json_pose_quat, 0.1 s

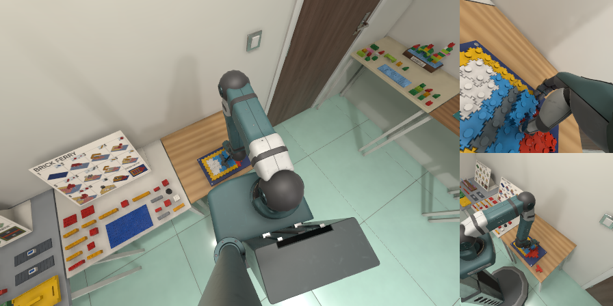R 432 47 42, 3 -5 -100, 99 16 2, 64, tips 16 5 124, 21 84 125, 4 84 125. Base. Camera -2 157 994, 40 -11 -91, -27 -96 0
{"arm": {"position": [0.432, 0.047, 0.042], "rotation": [0.026, 0.648, 0.761, -0.009], "gripper": 0.064, "thumb": [0.016, 0.005, 0.124], "index": [0.021, 0.084, 0.125], "middle": [0.004, 0.084, 0.125]}, "base": [0.000, 0.000, 0.000]}

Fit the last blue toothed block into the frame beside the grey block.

{"arm": {"position": [0.432, 0.047, 0.041], "gripper": 0.059, "thumb": [0.015, 0.009, 0.124], "index": [0.021, 0.082, 0.125]}}
